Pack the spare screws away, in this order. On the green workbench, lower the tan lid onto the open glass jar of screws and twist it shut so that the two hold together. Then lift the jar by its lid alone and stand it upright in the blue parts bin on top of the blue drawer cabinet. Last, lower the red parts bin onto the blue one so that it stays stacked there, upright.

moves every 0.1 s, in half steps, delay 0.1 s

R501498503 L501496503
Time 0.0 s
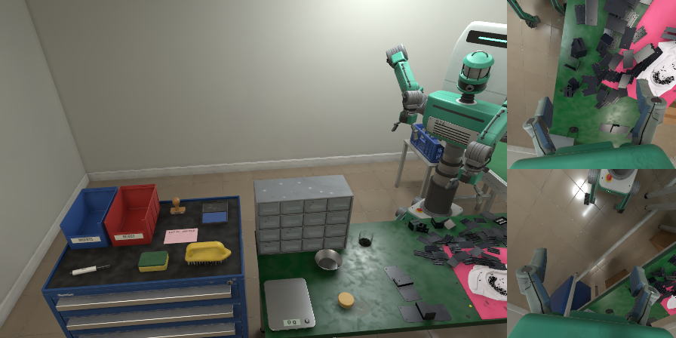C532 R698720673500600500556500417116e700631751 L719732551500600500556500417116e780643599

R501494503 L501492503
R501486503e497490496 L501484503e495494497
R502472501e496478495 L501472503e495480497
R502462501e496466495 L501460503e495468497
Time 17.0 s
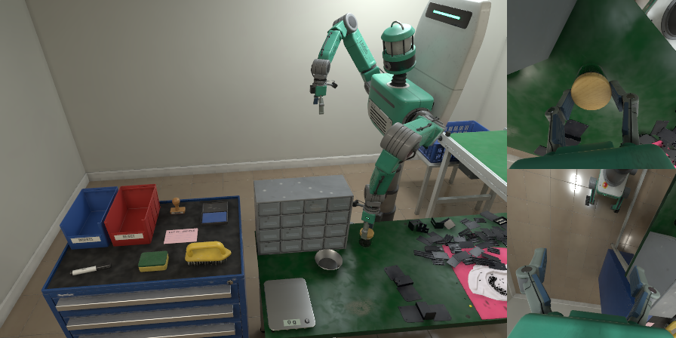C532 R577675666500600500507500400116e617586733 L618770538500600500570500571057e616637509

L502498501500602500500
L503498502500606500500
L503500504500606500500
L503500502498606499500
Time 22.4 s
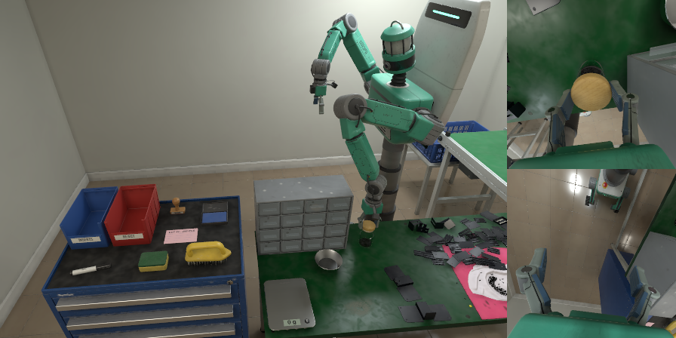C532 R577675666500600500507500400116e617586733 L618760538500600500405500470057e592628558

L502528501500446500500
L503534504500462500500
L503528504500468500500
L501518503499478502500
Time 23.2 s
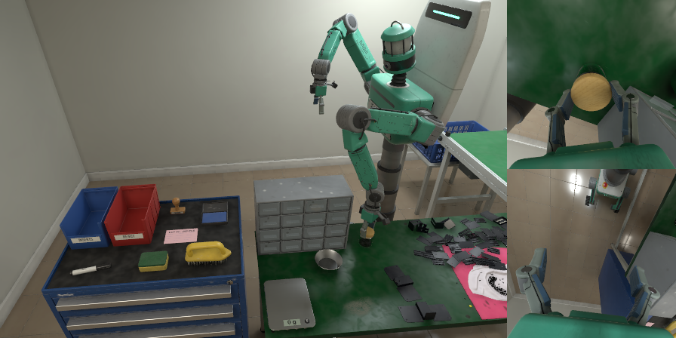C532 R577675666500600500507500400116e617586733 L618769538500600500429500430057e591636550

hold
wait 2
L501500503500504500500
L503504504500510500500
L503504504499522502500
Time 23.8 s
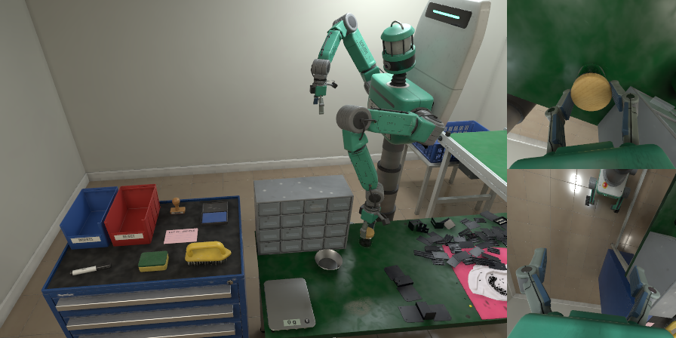C532 R577675666500600500507500400116e617586733 L618770538500600501427501431057e590637551

L502502501499538502500
L502500501500566500500
L502500501500594500500
L502500501500610500500
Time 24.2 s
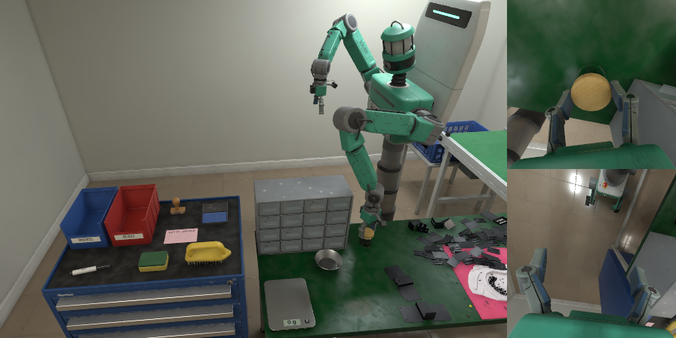C532 R577675666500600500507500400116e617586733 L618771538500600500408500462057e587642561

L502500501500608500500
L502502501499584502500
L502504501499556502500
L502506501500538500500
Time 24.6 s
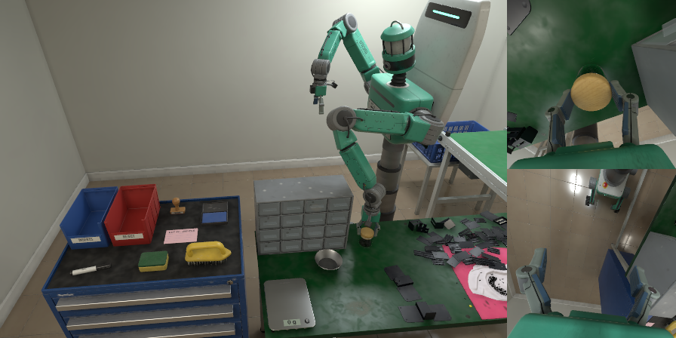C532 R577675667500600500507500400116e617586733 L618771538500600500404500529057e585650577

L502508501500530500500
L503512499500518500500
L503514499500508500500
hold
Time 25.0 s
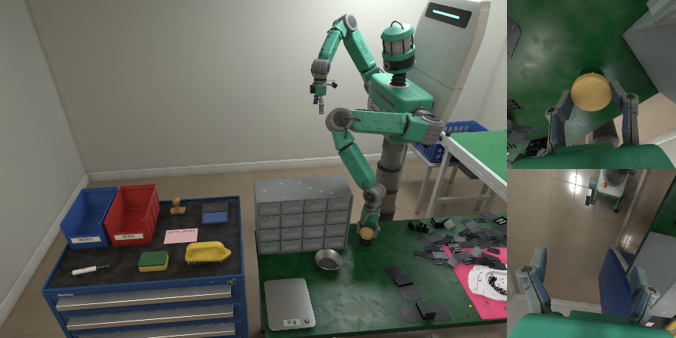C532 R577675667500600500507500400116e617586733 L618771538500600500410500544057e585652580

L501516498
hold
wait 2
L503508499
L503502499
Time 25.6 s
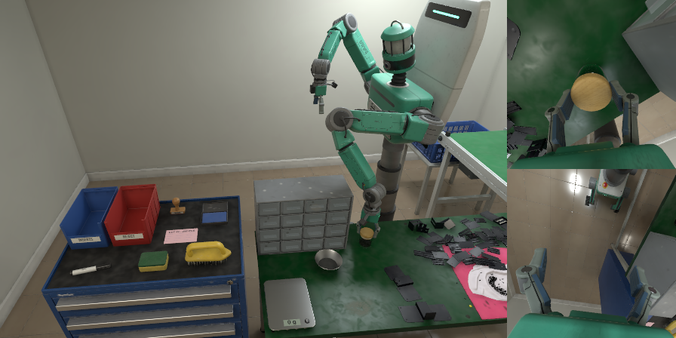C532 R577675667500600500507500400116e617586733 L618771538500600500411500545057e585652580

L503494499
L503486499
L503474499
L502466501
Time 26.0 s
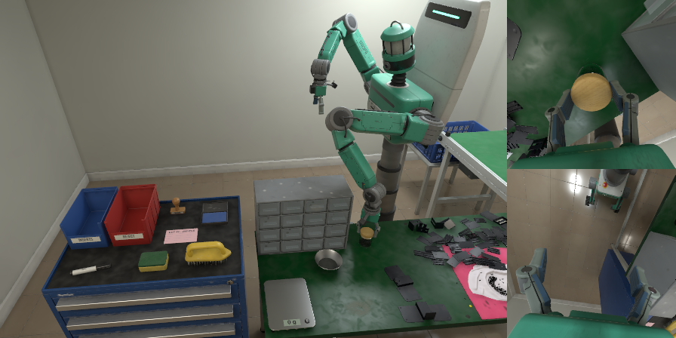C532 R577675666500600500507500400116e617586733 L618769538500600500411500545057e585649580

L502468501
L502478501
L502488501
hold
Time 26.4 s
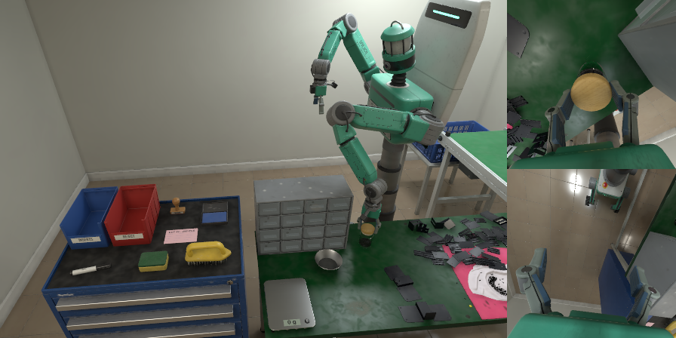C532 R577675666500600500507500400116e617586733 L618764538500600500411500545057e586645581

hold
hold
L502482501500484500500
L503472502500468500500
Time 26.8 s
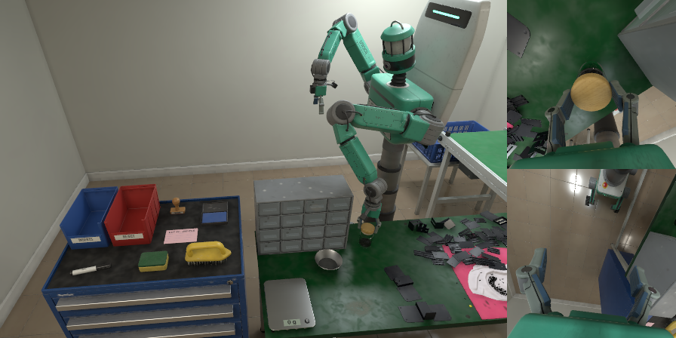C532 R577675666500600500507500400116e617586733 L618763538500600500409500541057e586643580

L503492502500462500500
L502522501500462500500
L502534501500464500500
L502528501500466500500
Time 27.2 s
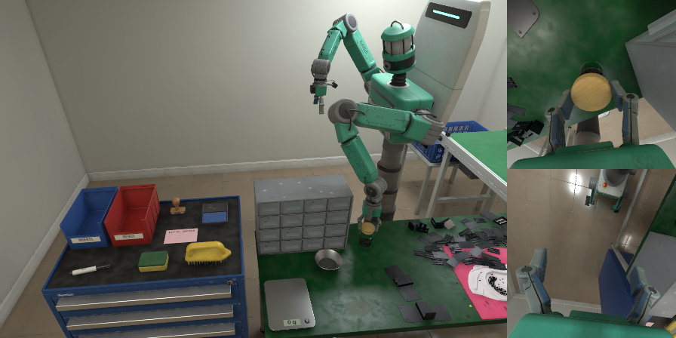C532 R577675666500600500507500400116e617586733 L618766538500600500401500515057e586642574

L502520501500478500500
L502514501
L503512502
L502508501
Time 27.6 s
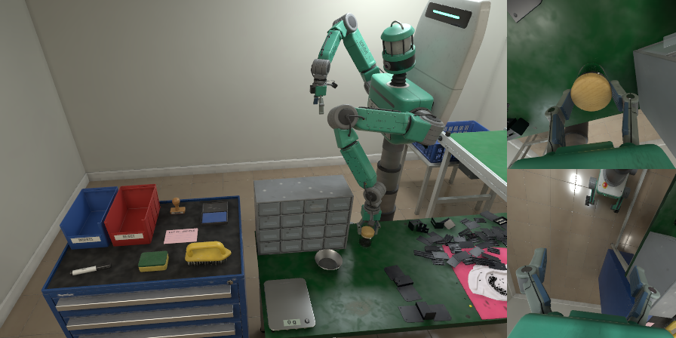C532 R577675666500600500507500400116e617586733 L618770538501600500400501505057e585645571

hold
L502498501
hold
hold
L502498501500500500513
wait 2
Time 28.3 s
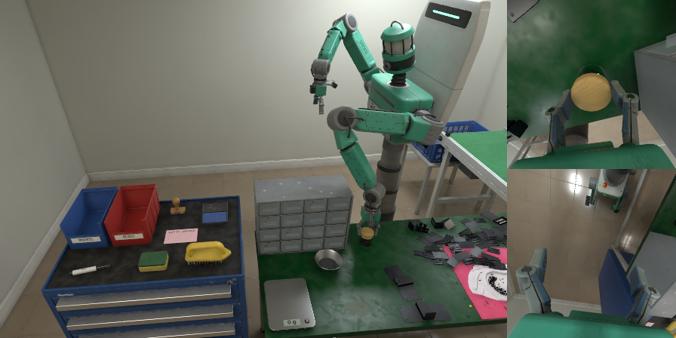C532 R577675666500600500507500400116e617586733 L618771538501600500400501505057e585646571

hold
hold
hold
L503490502
L503478502
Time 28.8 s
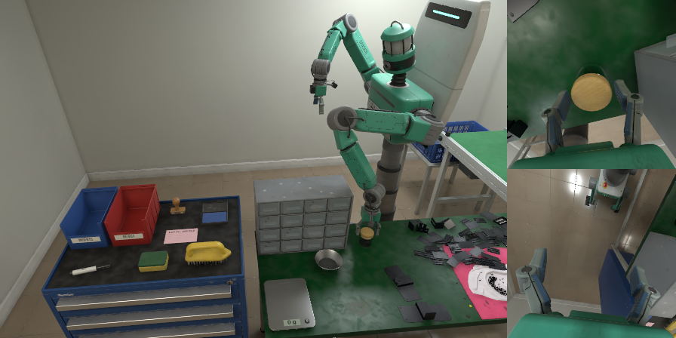C532 R577675666500600500507500400116e617586733 L618771538501600500400501505070e585646571

L502470501
L501470503
L502480501
L502490501
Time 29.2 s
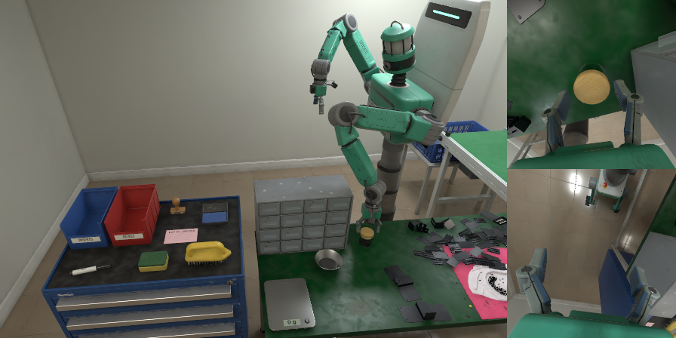C532 R577675666500600500507500400116e617586733 L618765538500600500400500505070e587640571

hold
hold
L501498503499500502460
L501498503499500502460
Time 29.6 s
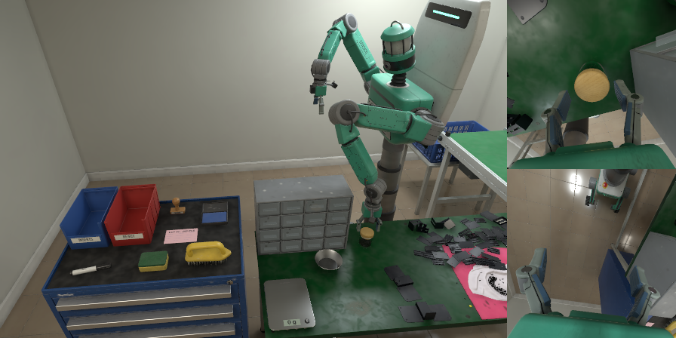C532 R577675666500600500507500400116e617586733 L618765538500600500400500505070e587640572

L502496501500500500460
L502496501500500500460
L502498501500500500474
L503498502
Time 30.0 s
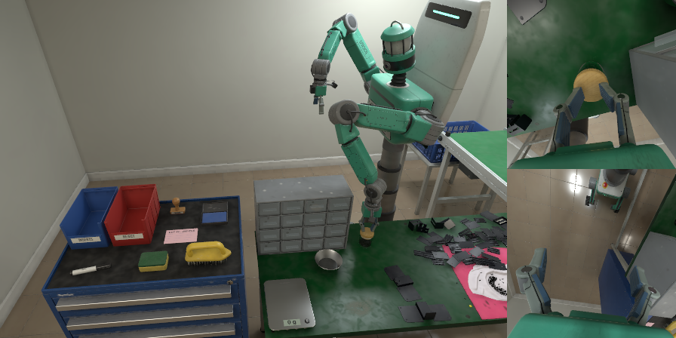C532 R577675666500600500507500400116e617586733 L618765538500600500400500505022e587640572

hold
hold
L502502501
L502508501
L502514501
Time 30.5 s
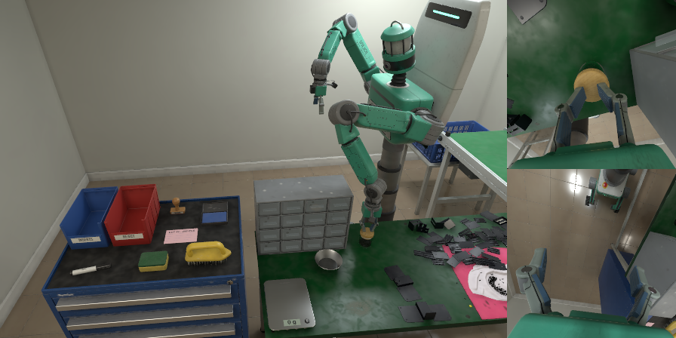C532 R577675666500600500507500400116e617586733 L618766538500600500400500505022e586641572

L502514501
L502516501
L502522501
L502526501
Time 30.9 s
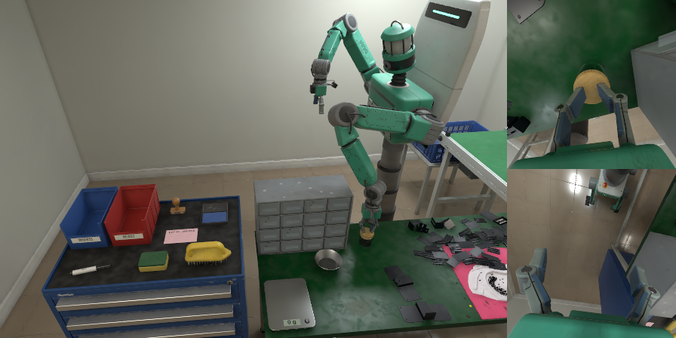C532 R577674667500600500507500400116e617586733 L618767538500600500400500505023e586643572

L502530501
L502532501
hold
hold
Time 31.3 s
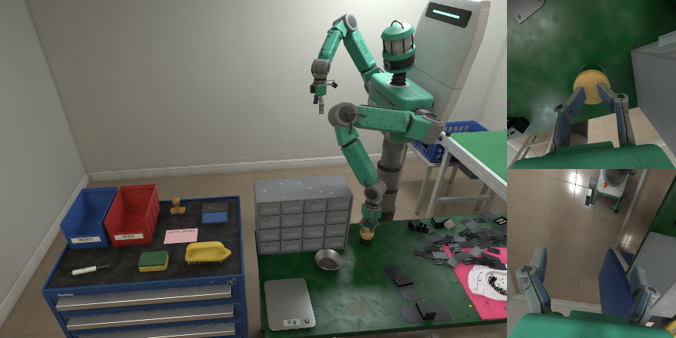C532 R577675667500600500507500400116e617586733 L618767538500600499400500505024e586643572

L500502496500500500500
hold
hold
hold
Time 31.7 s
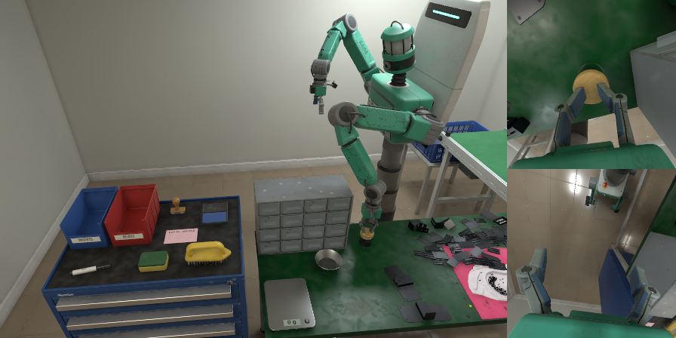C532 R577675667500600500507500400116e617586733 L618767538500600500400500505022e586642572

hold
L502500497
hold
L502498497500498500500
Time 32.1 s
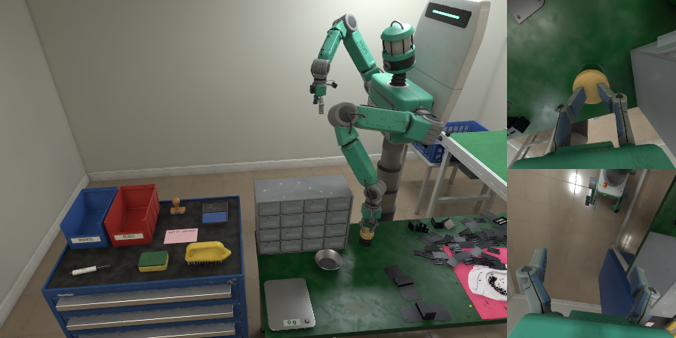C532 R577675667500600500507500400116e617586733 L618767538500600500400500505022e586642572

L504494497500484500500
L503490499500472500540
L502490501500478500540
L502492501500492500540
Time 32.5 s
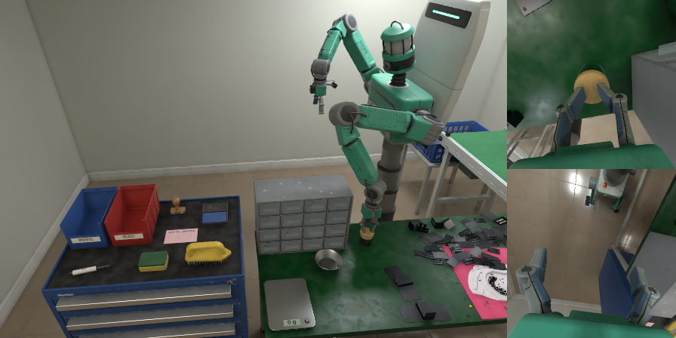C532 R577675666500600500507500400116e617586733 L618766538500600500400500491022e587639568

L502496501500500500540
L502496501499500502540
L502498501499500502516
hold
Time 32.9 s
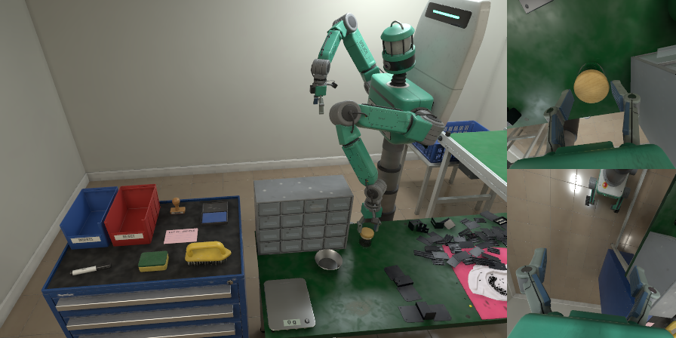C532 R577675666500600500507500400116e617586733 L618766538499600500400499491062e587639569

hold
hold
hold
L502498501500498500500
L502508501500484500500
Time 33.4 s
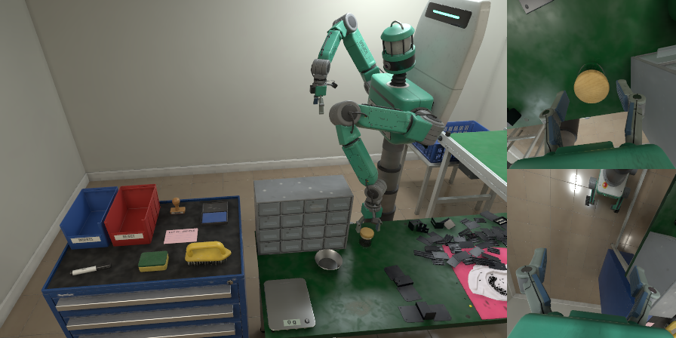C532 R577675666500600500507500400116e617586733 L618766538499600500400499491076e587639568

L502518501500470500500
L503520502500464500500
L503516502500464500500
L502508501500478500500
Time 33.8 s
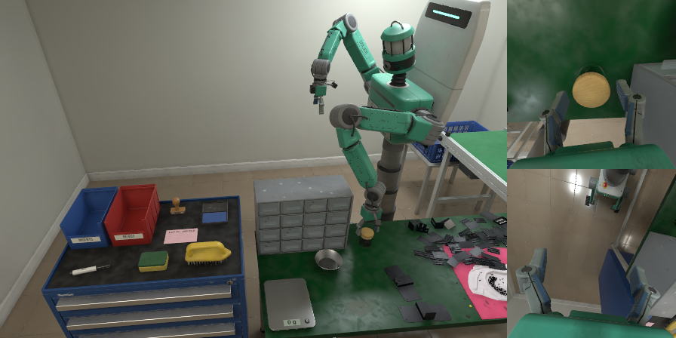C532 R577675666500600500507500400116e617586733 L618769538500600500404500471076e587641563

L501500503500492500500
hold
L502496501500500500460
L502496501500500500460
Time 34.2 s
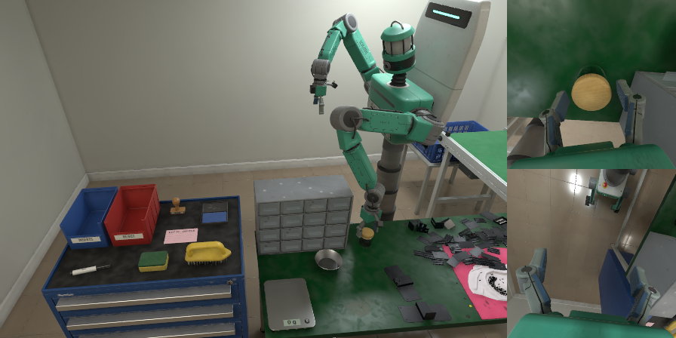C532 R577675666500600500507500400116e617586733 L618770538500600500407500464076e587641562

L502498501500500500460
hold
L502498501500500500460
L502496501500500500460
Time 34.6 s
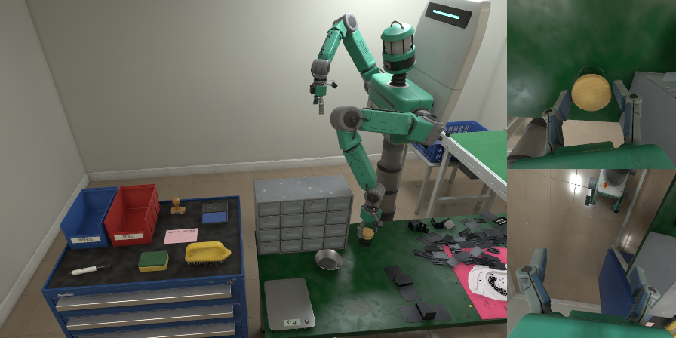C532 R577675666500600500507500400116e617586733 L618770538500600500407500464057e587641561

L502496501499504502490
L502498501499516502490
L502500501500534500490
L502500501498566499500
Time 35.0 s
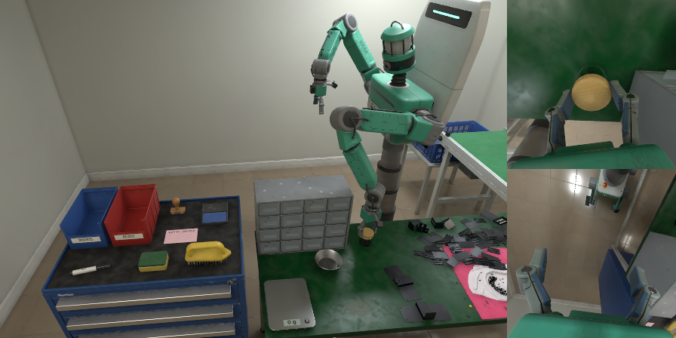C532 R577675666500600500507500400116e617586733 L618770538500600500404500471057e586643564

L502500501499592502500
L503500504500594500500
L501500503499578502500e496532553
L502494501499548502500e499506518
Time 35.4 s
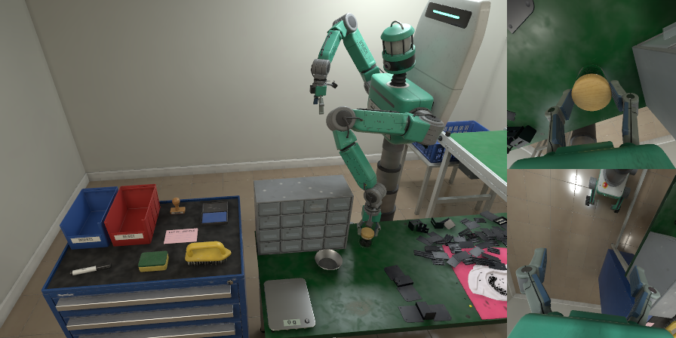C532 R577675666500600500507500400116e617586733 L618770538500600500405500531057e585650579

L503486499e502484492
L503474499e504466489
L502466501
R503498502 L502468501
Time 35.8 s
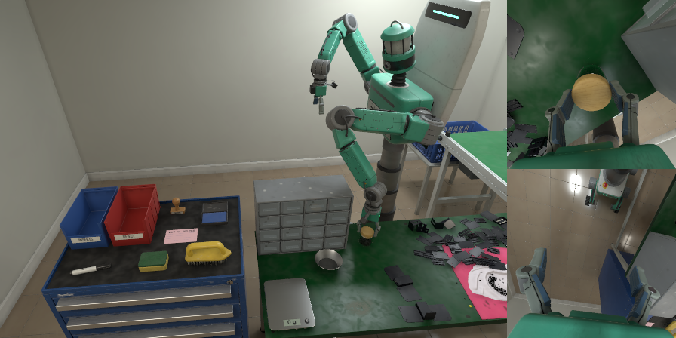C532 R577675666500600500507500400116e617586733 L618767538499600500410499544057e585646578

L502476501
L502486501
L503492502
hold
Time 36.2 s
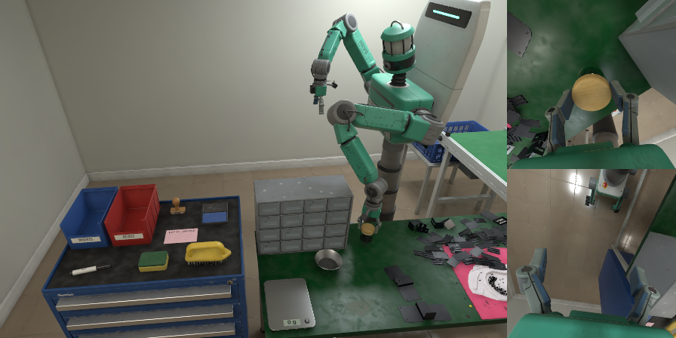C532 R577675666500600500507500400116e617586733 L618764538499600500410499543057e586643578

hold
hold
R503488504e496494500 L502486501e500486500
R503472504e496476500 L502470501e500470500
R502454501e497462498 L502454501e501454498
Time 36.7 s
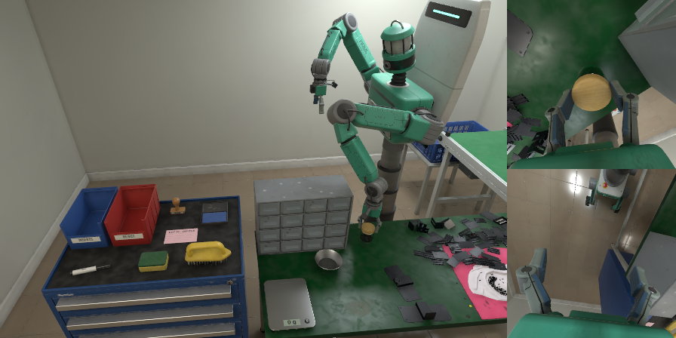C532 R577672666500600500507500400116e618583733 L618761537499600500410499544057e586640578

R503446502e498458499 L503444504e503444499
R503448502e498460499 L503444504e503446502
R503452502e497460498 L502450501e502450501
R503456504e495462497 L502456501e501456498
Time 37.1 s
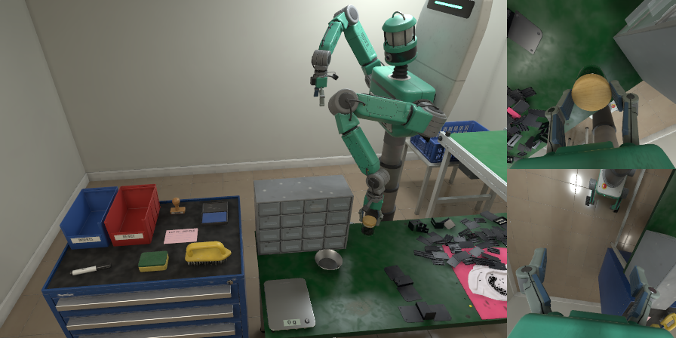C532 R577662666500600500507500400116e618574733 L618751538499600500410499543057e586629578

R502464501e492464498 L502464501e498464499
R502480501e489474496 L502478501e497480498
hold
hold
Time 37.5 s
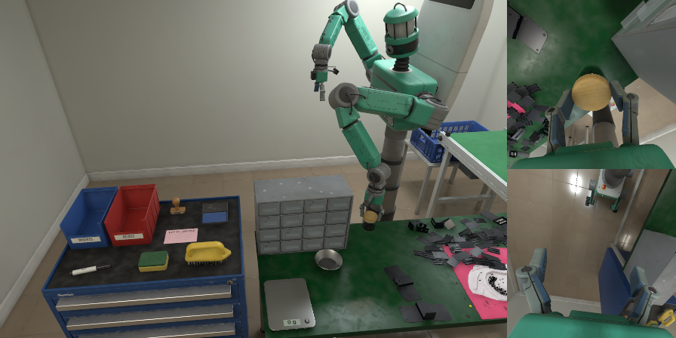C532 R577657666500600500507500400116e617568733 L618746537499600500410499543057e586625578

hold
hold
hold
hold
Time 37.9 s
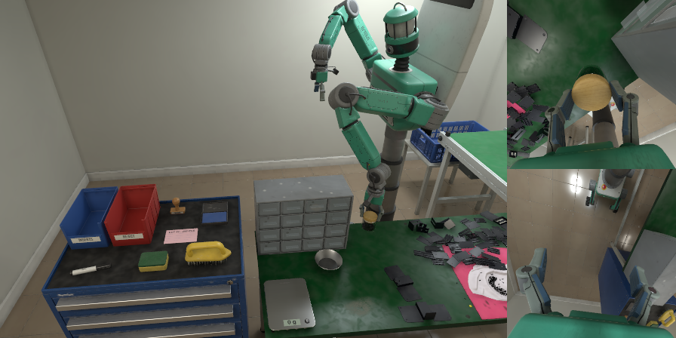C532 R577657666500600500507500400116e617568733 L618746538499600500410499543057e586625578

L502484501
L501472498
L498452487
L494436474
